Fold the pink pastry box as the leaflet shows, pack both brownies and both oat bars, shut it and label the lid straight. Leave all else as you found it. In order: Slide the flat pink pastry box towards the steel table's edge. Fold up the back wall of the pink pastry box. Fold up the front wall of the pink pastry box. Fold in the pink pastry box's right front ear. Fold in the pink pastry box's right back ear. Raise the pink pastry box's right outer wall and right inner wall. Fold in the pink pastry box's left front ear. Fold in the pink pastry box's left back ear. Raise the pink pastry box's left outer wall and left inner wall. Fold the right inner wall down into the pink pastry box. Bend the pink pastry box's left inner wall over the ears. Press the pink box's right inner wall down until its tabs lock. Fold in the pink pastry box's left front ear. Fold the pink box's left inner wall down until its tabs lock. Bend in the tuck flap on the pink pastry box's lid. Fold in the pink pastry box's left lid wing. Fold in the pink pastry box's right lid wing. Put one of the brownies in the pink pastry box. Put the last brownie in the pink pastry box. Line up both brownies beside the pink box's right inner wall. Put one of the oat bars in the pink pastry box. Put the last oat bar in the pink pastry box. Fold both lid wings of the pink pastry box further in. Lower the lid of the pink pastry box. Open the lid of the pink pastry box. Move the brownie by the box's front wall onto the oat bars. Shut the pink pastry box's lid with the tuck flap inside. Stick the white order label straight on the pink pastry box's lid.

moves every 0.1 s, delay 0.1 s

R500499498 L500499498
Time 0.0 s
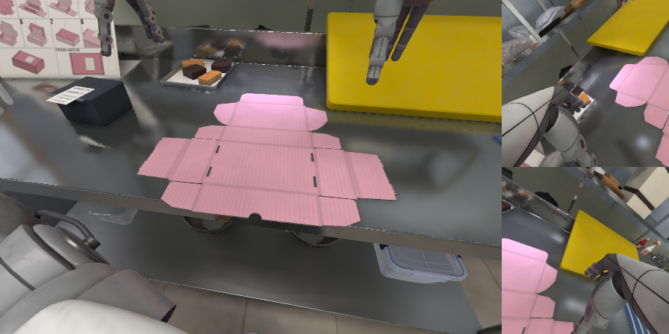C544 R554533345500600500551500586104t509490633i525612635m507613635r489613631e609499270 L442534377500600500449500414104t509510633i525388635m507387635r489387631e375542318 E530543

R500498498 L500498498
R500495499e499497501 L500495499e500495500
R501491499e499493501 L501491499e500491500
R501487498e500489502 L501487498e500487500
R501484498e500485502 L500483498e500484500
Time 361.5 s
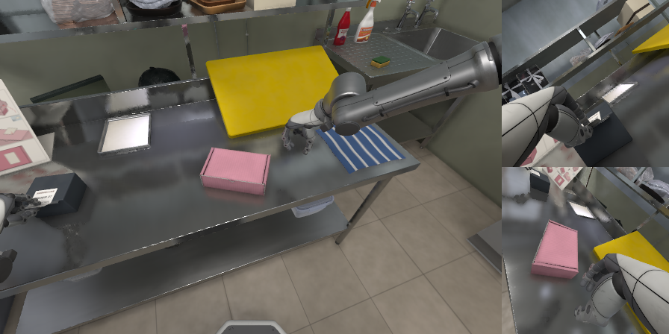C549 R541625377509599493422511562036t514525634i525577635m507577635r489543572e611522316 L349638332490581558515559421000t518453633i518440636m507453575r490456567e385623200 E500549

Lt500492497m500500497r500500497
Lt500492497m500500497r500499497
hold
Lt500492497m500500497r500499497
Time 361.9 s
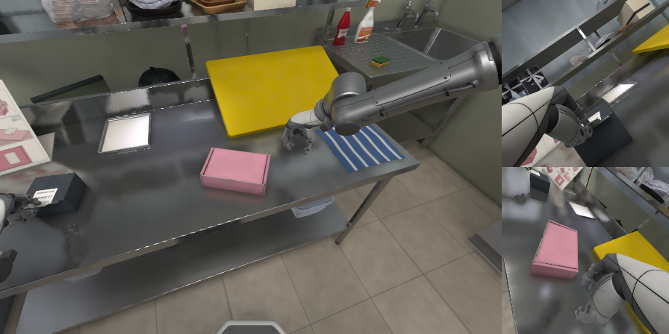C549 R541625377509599493422511562036t514525634i525577635m507577635r489543572e611522316 L349638332490581558515559421000t518453633i519440636m507453571r490456563e385623200 E500549

L501499499
L501495499
L501490497t501492497m500499498r499498499
L502483495
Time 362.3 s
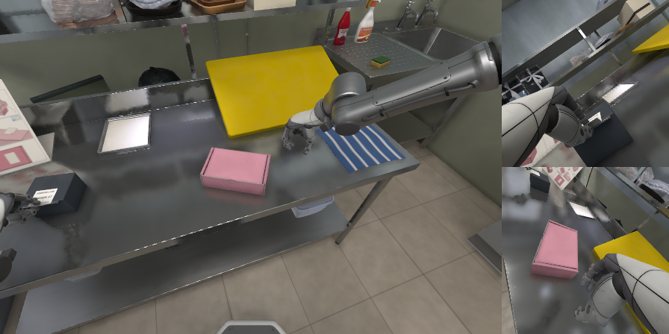C549 R541625377509599493422511562036t514525634i525577635m507577635r489543572e611522316 L349637331490581558515559421000t518453633i519441635m507452569r489455561e384623200 E500549

L503477489
L504473482
L510474482
L520477487500501500500
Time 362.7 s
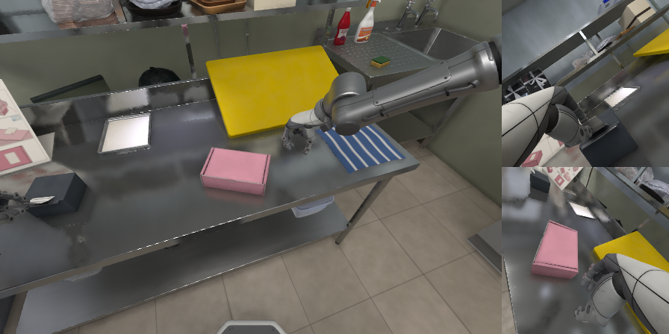C549 R541625377509599493422511562036t514525634i525577635m507577635r489543572e611522316 L351627326490581558515559421000t518453633i519442635m507452568r489453560e383619194 E500549

L534484501501502500500
L547492516501503500500
L555497526502504500500
L558499529502505500500
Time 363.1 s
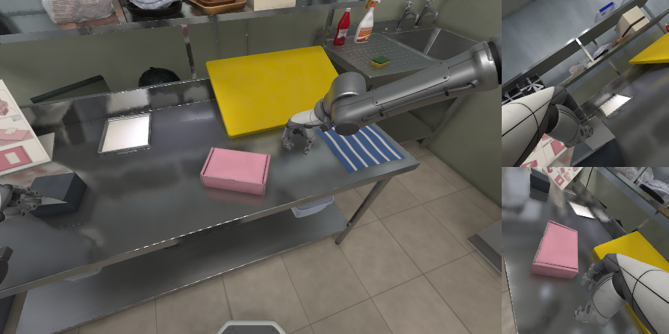C549 R541625377509599493422511562036t514525634i525577635m507577635r489543572e610522317 L365623329491580559512560421000t518453633i519442635m507452568r489453560e387624197 E500549

L558499529502505500500
L558498529502505500500
L557498528502504500500
L557498528502504500500
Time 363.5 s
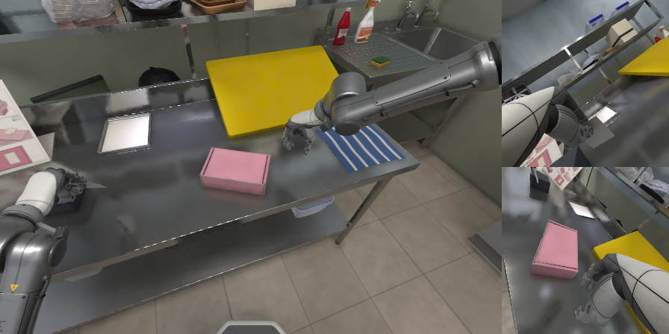C549 R540625377509599493422511562036t514525634i525577635m507577635r489543572e610522316 L392623343495578562507562422000t518453633i519442635m507452568r489453560e401638214 E500549

L557498529502505500500
L557499529502505500500
L557499528502505499500
L557499528502505499500
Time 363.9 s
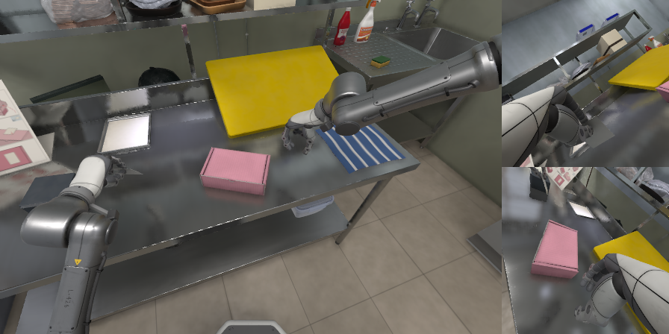C549 R540625377509599493422511562036t514525634i525577635m507577635r489543572e610522316 L412623354498577564503564423000t518453633i519442635m507452568r489453560e411644226 E500549

L557499528502504500500e525507534
L557499529502504500500e511502533
L556499528502505500500e508499533
L555499528502505499500e507498535
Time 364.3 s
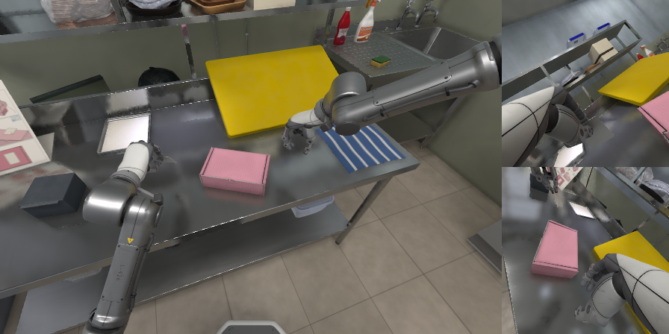C549 R540625377509599493422511562036t514525634i525577635m507577635r489543572e610522316 L436622366502575566498566425000t518453633i519442635m507452568r489453560e422648239 E500549

L556499528502505499500e504496537
L556498529502505500500e500493540
L556498529502505500500e500491542
L556499528502504499500e507491541
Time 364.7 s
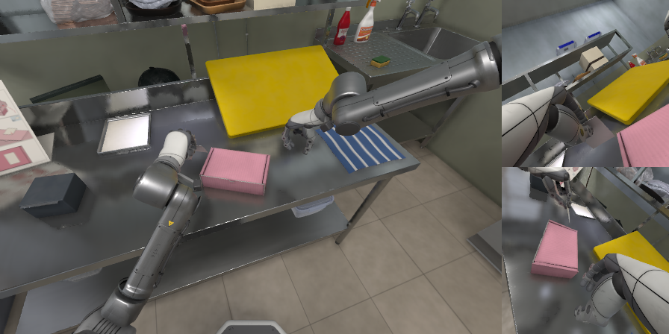C549 R540625376509599493422511562036t514525634i525577635m507577635r489543572e610522316 L462622379506574567493568427000t518453633i519442635m507452568r489453560e425645258 E500549

L556499528502504499500e510489542
L556499528502505499500t503493497i501514494e508485544
R491503502 L554499527502505500500t503493497e506483545
R476509509 L551500526502505500500t503492498e504480545
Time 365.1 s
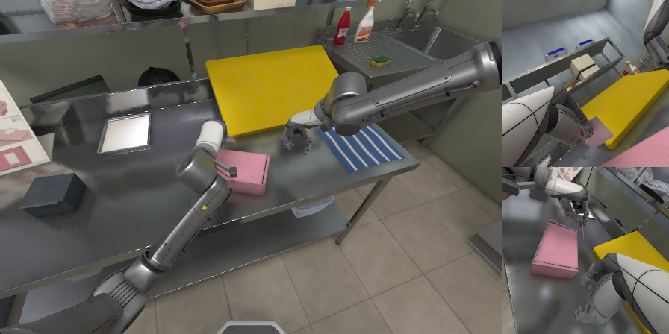C549 R540625377509599493423511562036t514525634i525577635m507577635r489543572e610522316 L483622390510572569490569429000t518453633i518442635m507452568r489453560e428642271 E500549

R464513514 L540501514503504499500t503492498i502513495e503486530
R460514517 L524504495505503498500t503491497e500497505
R468511512 L508508474507502498500t503492497e495509480
R483504504 L497509459509501498500t503492497e491517462
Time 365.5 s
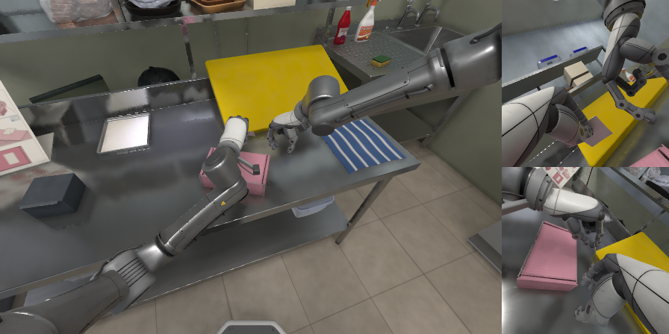C549 R525631383509599492422512562036t514525634i525577635m507577635r489543572e597528324 L499624390514567573487574434000t518453633i518442635m507452568r489453560e430638278 E500549

L492510453510500498500t503492497e492519451
L492511451510500498500t503492497e493518446
L493509463507500498500t503492497
L495506481504501499500t503492497
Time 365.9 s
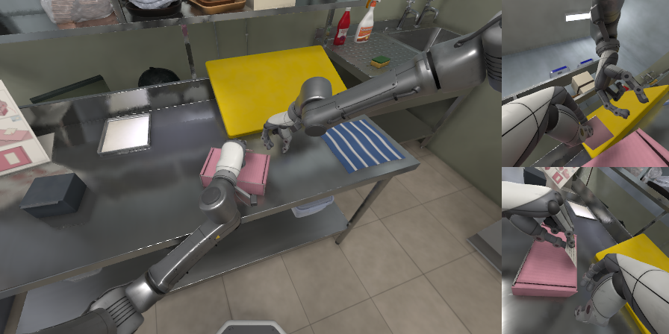C549 R524631384508599493422511562036t514525634i525577635m507577635r489543572e597529325 L496627373515557581489582444000t518453633i518442635m507452567r489453560e426645259 E500549

Lt503492497
L499500500500500500500t503492497
Lt503492497
Lt503492497
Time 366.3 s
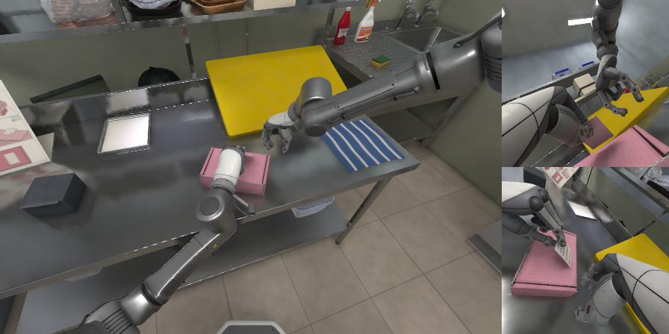C549 R525631384509599493422511562036t514525634i525577635m507577635r489543572e597529325 L495628372516556581489583445000t518454633i518442635m507452567r489453560e426646257 E500549

L499499499t503492497
Lt503492497
R499498498 Lt503492497
Lt503492498
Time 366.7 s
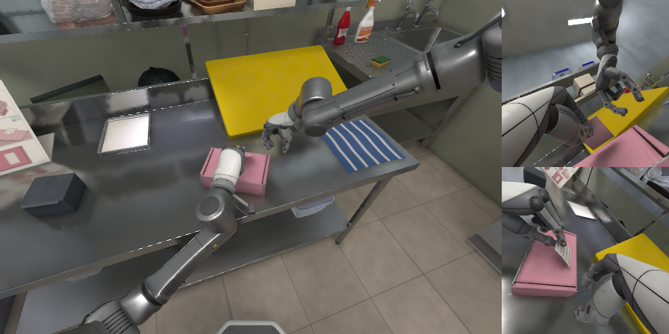C549 R525631384508599493422511562036t514525634i525577635m507577635r489543572e597529325 L495628372516556581489583445000t518454633i518442635m507452567r489453560e426646258 E500549

Lt503492498
Lt503492497
Lt503492497
R497500498 L500500499t503492497
R486502495 L499504498t503492497
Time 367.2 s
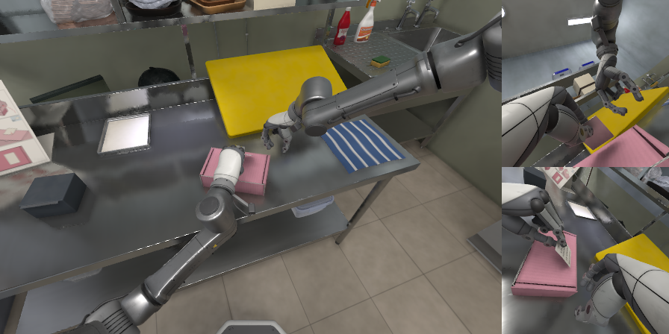C549 R524631384508599493422511562036t514525634i525577635m507577635r489543572e597529325 L495628372516556581489583445000t518453633i518442635m507452567r489453560e426646257 E500549

R474505492 L499509498499500500500t503492497
R467506490 L499511497497500500500t503492497
R466506490 L499510497494500501500t503492497
R467507490e480514509 L499509496491500502500t503492497
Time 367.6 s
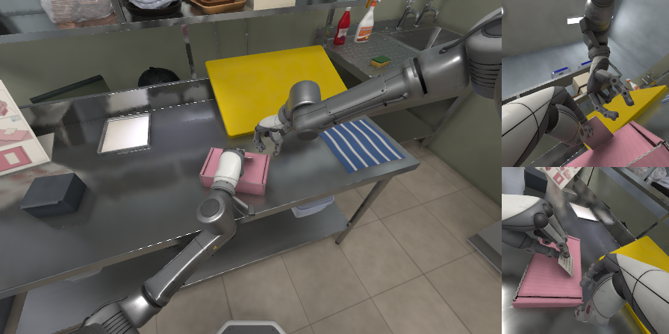C549 R516633382509599493422511562036t514525634i525577635m507577635r489543572e593532327 L495631372516558580489582443000t518453633i518442635m507452567r489453560e426646256 E500549

R469507491e481514508 L499509495489500502500t503492497
R479508493e486513506 L499510495487500502500t503492497
R490509494e494511503 L499509496487500502500t503492497
R497510495e497511502 L501505497492500502500t503492497
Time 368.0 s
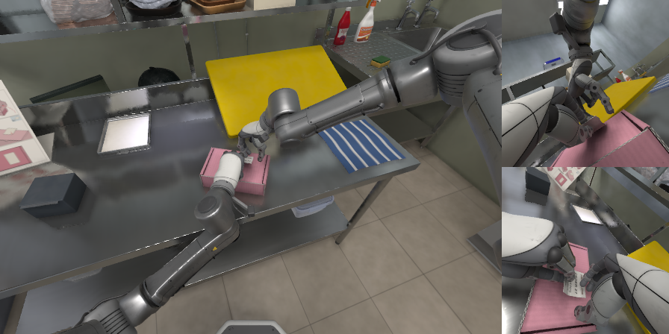C549 R504636379509599493423511562036t514525634i525577635m507577635r489543572e587537330 L495636370514569571487572432000t518454633i518442635m507452567r489453560e425645258 E500549

R498509496e500512501 Lt503492497
R499506496e499508501 Lt503492497
Re498505501 Lt503492497
R500504497500500500500i501501501 Lt503492497
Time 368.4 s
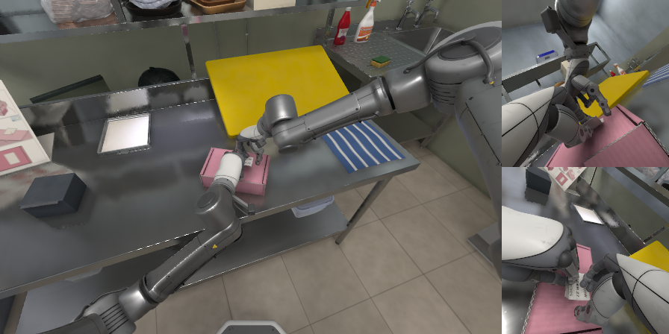C549 R503639378508599494422510562035t514525634i525576635m507576635r489543572e587541331 L495638369513574566486567427000t518454633i518442635m507452567r489453560e424645261 E500549

Ri501502501m500502501 Lt503492497
Lt503492497
Lt503492497
Ri502503501m500503501 Lt503492497
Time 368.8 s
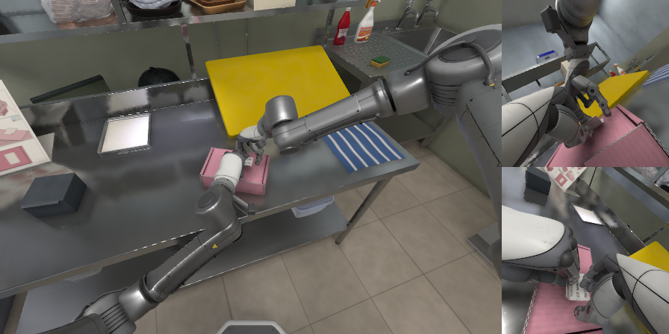C549 R503638378508600494423509563034t514525634i525575635m507575635r489543572e587542331 L495638369513574566486567427000t518454633i518442635m507452567r489453560e424644261 E500549

Ri502504501 L499499499t503492497
Lt503492497
Rm500504502 L499500499t503492497
Ri501505501 Lt503492498
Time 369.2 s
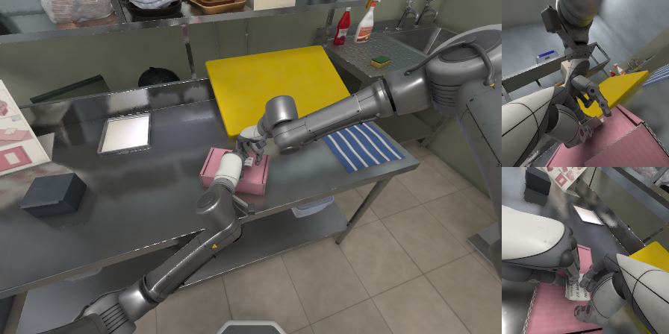C549 R503638378507600494423509563034t514525634i526575635m507576635r489543572e587542331 L495638369513574566486567427000t518454633i518442635m507452567r489453560e423644261 E500549

Lt503493498i503514494
Ri501505501 Lt503492497
Rm500504502 L499499500t501496499i501507498
L500497500t500500499i499500500
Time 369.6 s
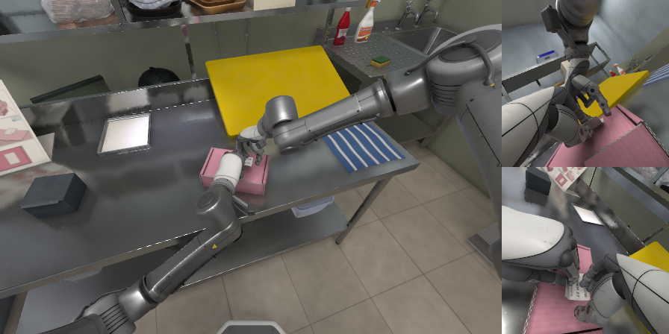C549 R503638378507600495423509563035t514525634i526575635m507576635r489543572e587542331 L495638369513574566486567427000t518454633i519442635m507452567r489453560e424645261 E500549

Ri501506501 L500496500t500501500i499500500
Rm500505502 L500497500t500501500i500499500
L500497500t500501500
Ri501506501 L500497500t500501500i500499500
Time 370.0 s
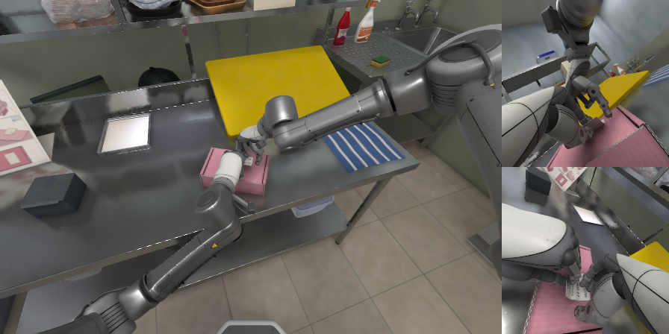C549 R503638378508600495423509563035t514525634i526576635m506576635r489543572e587542331 L495637370513574566486567427000t518455633i518441636m507452568r489453560e424644262 E500549

L500497499t499506500i499495499m500500501
Ri501506501 L499498495t498511501i498493500m500500502r500502505
Ri501507501 L498498492t498512501i499493500m500501508r500501505
Rm501505502 L498498490t498510500m500501505r500501506
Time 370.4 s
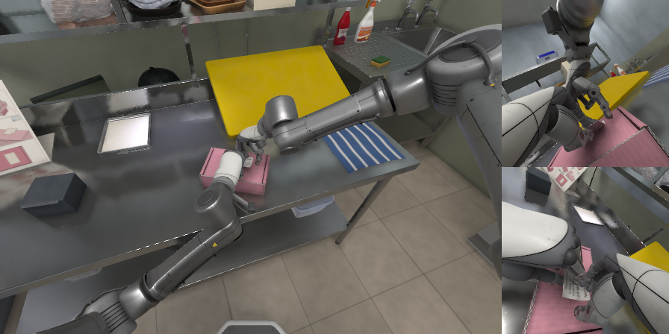C549 R502638378507600494422509562036t514525634i526577635m506576635r489543572e587541330 L495636369513574566486567427001t517461634i517437635m507452569r489454562e424644261 E500549

L498498489t499507500m500502505r500501506
Ri500504501 L498498488m500502504
Ri500503501 L497498486m500501504r501501503
Ri499502501m500504501 L496498482t500501500
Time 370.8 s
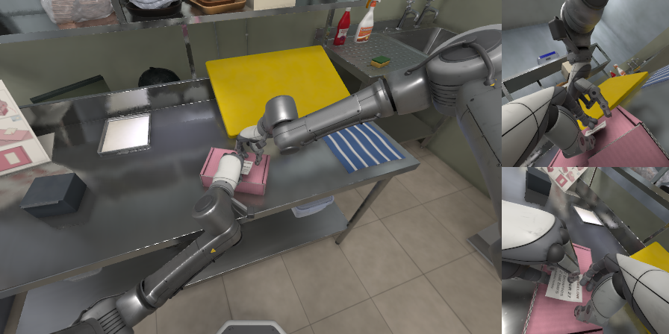C549 R502638378507600494422509562037t514525634i526579636m507577636r489543572e587542331 L494636365513574566486567427011t515471634i517432635m507455577r489456570e423645257 E500549

L495498477t500499500m500499502r500501501
Ri499501500 L494498473t500498501e492502482
L494498471t501497501e491501480
Ri499500500m500503501 L494498471m500499501
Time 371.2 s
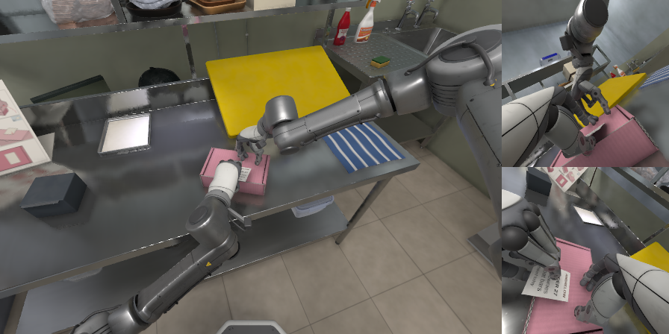C549 R502638378507600494422509562037t514525634i526579636m507578636r489543572e587542331 L492635356513574566486567427011t515470634i517432635m507454579r489457571e419646249 E500549

Ri500499500 L495498477t501497500
hold
Rm501503501
Ri500498500 L500500500
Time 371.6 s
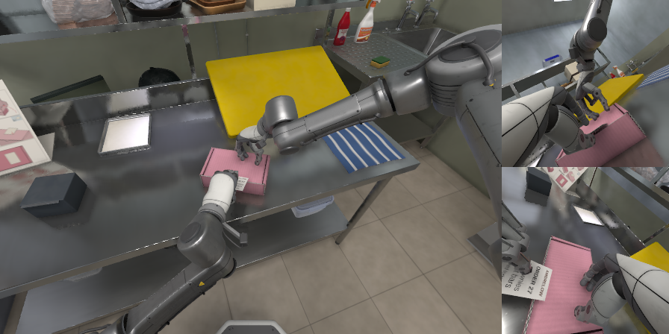C549 R502638378507600495422509562037t514525634i526579636m507578636r489543572e587542331 L490635348513574566486567427008t516467635i517432635m507453580r489457571e418646244 E500549

Rm500503501
Ri499498500m500503501
Ri499497500 Lt500498499
L500500499502500500500i500503500
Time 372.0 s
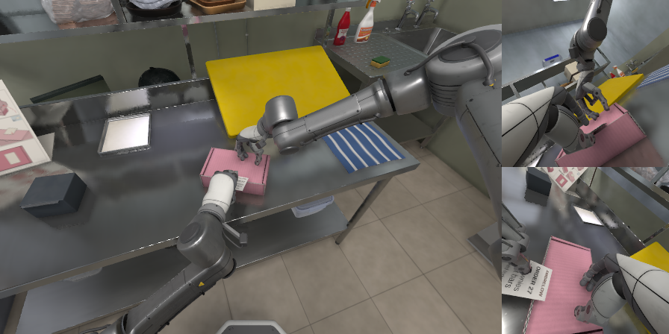C549 R502638378507600494422509562037t514525634i526578636m507577635r489543572e587542331 L490635348513574566486567427008t516467635i517432635m507453580r489457571e418646244 E500549

Rm500502501 L499501497506500499500t500499500i500504500
L499501496509499498500t500501500i500504500
Ri500496499 L499502495510500498500i501504500
L499502495510500498500t500501500i501504500
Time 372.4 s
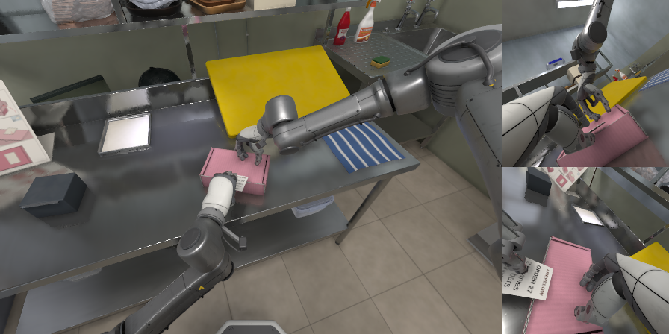C549 R502638378507600494422509562036t514525634i526578636m507577635r489543572e587542331 L490635348514569571487572432005t516465634i517436635m507453580r489457571e419647239 E500549

L499503495510500498500i501505500
R505498500i500501500m500502501 L500502496507500499500i500504500
R510488503 Li500505500
R523482510i500502501m500501501e504474496 L501496502501501500500t500498500i500501500
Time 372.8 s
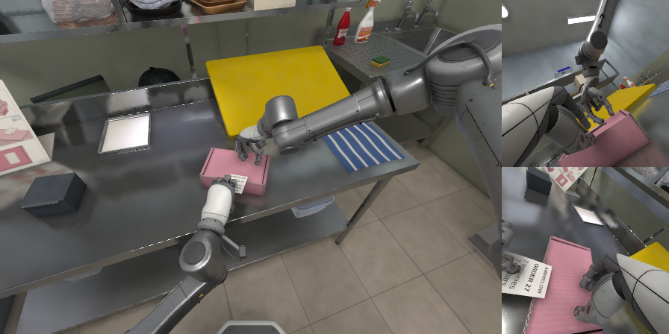C549 R503638378508600494422510562035t514525634i526575635m507578635r489543572e588541331 L489635346515559579489580442003t516466634i518441636m507453580r489457571e420647232 E500549

R536482517m500498500 L502489505502500500500t501493498i501505497m500500499r500500499
R534487516 L503484508502500500500t501488497i502509496m500500496r500500497
R519494508m500498499 L504483509502500499500t501488496i502510495r500500497
R505498501 L503485512502500499500t500491497m500500497r500500497
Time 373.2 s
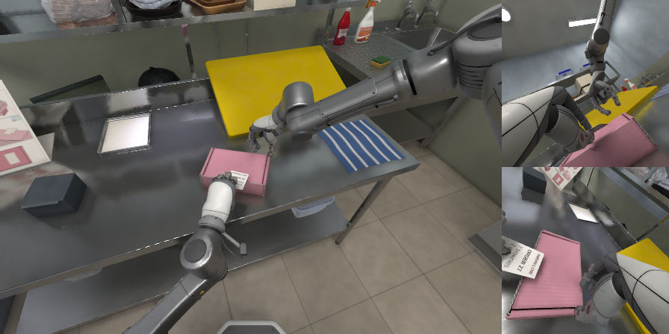C549 R515632384508600494422510562036t514525634i526577636m507577636r489543572e591531328 L490631349515558580489582444000t517460633i519447634m507453577r489457569e421648235 E500549

L502489514t500491497i501509496m500500497r500500497e503501521
L504493519501499500500t500492498i501509497m500500497r500500497e505500525
L505497524t500492498m500500497r500499497
L506499528500499500500t500491497m500500497r500499497
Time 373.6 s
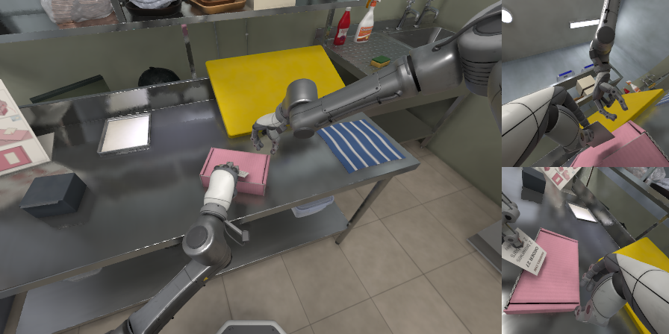C549 R516632384508599494423510562036t514525634i526577636m507577635r489543572e591531328 L492627354515556581490583445000t517460633i519447633m507453574r489457566e422648241 E500549

L506501530500499500500t501490497i502509496m500500497r500499497
L506501530500498500500t501490497m500500497r500499497e511498529
L506501529t500490497m500499497e501494536
L504499521500499500500t500490497i501510496r500499499e495492531
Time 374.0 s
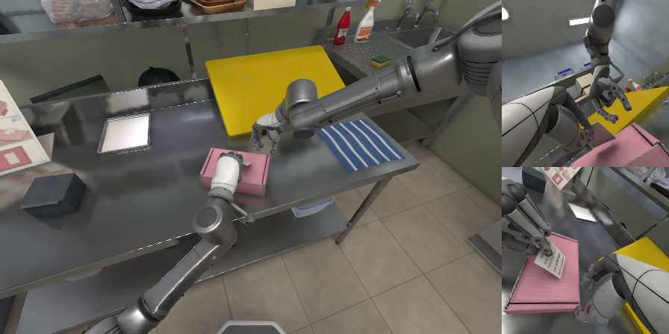C549 R515632384508599494422510562036t514525634i526577636m507577635r489543572e591531328 L494628367514556582491583445000t517459633i519448634m507453570r489455562e427647252 E500549

L501499510t500490497m500499499r500498499e495494517
Lt500490497e499498506
Lt501489497
Lt501489496
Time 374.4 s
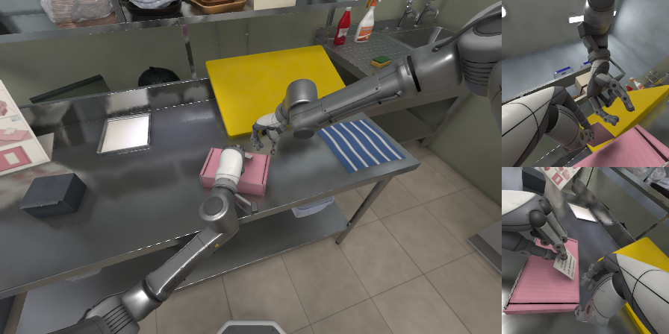C549 R516632384508599494422510562036t514525634i526577636m507577635r489543572e591531327 L495628373513556582491583444000t517460633i519448634m507452568r489453560e426645259 E500549

Lt501489496i502511496
Lt501489496
R500501499 Lt501489496
Lt501488496
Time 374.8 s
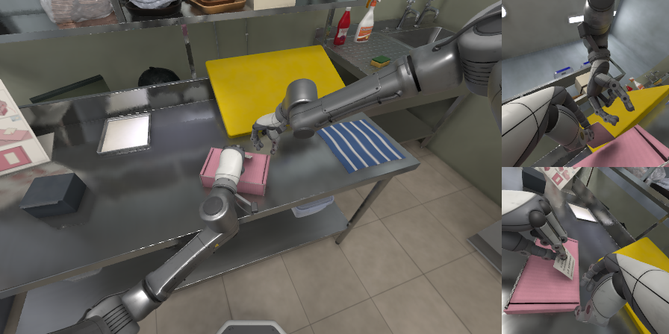C549 R516632384508599494423510562036t514525634i526577636m507577635r489543572e591531327 L495628373513556582491583444000t517460633i519448634m507452568r489453560e426645260 E500549

R500500499 Lt501488496
Lt501488496
Lt501488496
R498499498 L500500499500499499500t501488496
R491501495 L500503498499496494500t501488496
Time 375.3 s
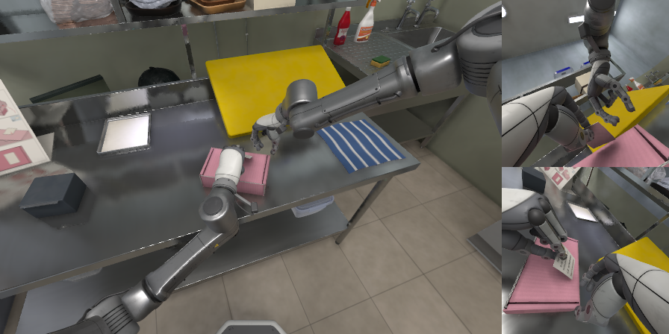C549 R516632384508599494423510562036t514525634i526577636m507577635r489543572e591531328 L495628373513556582491583444000t517460633i519448634m507452568r489453560e426645260 E500549

R485504491 L500505498497494489500t501488496e511502497
R482505489 L500507497496495491500t501488496e505500502
R481505489 L500508496494497497500t501488496e498498505
R480505490 L499509495493499500500t501488496e499499503
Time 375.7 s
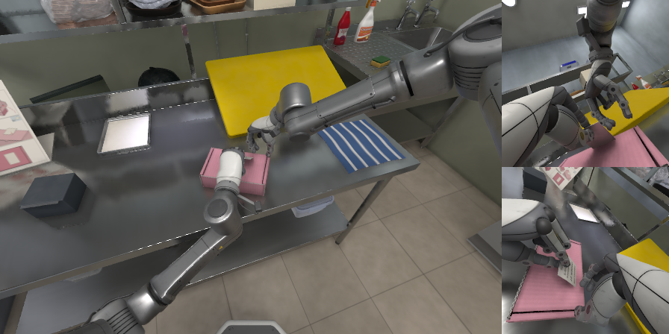C549 R510634381508599494423510562036t514525634i526577636m507577635r489543572e589535329 L495631372514558580504580441000t517460633i519448634m507452568r489453560e428646259 E500549

R483505490 L499509494493500501500t501488496e500500501
R488506491 L498510494493500502500t501488496
R494508492 L499509495493500502500t501488496
R497509495 L500505496t501488496
